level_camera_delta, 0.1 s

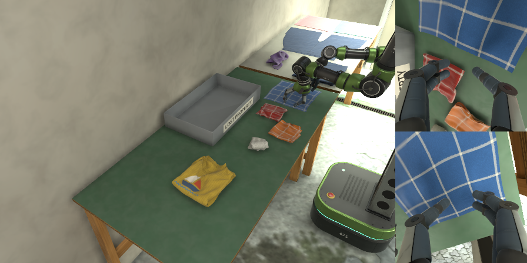R 613 960 1567, -9 99 9, 82 2 57, 42, tips 0 -30 146, 12 29 147, -12 29 147. L 479 952 1433, -33 91 24, 85 40 -35, 42, tips 0 30 145, 12 -29 147, -12 -29 146. Base. Camera 1004, -3 62 78, 100 4 0

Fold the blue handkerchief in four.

R501496519506478502501t500500500i500500500m500501500 L498500505499501499501t500500500i500500500m500500500 B500500500
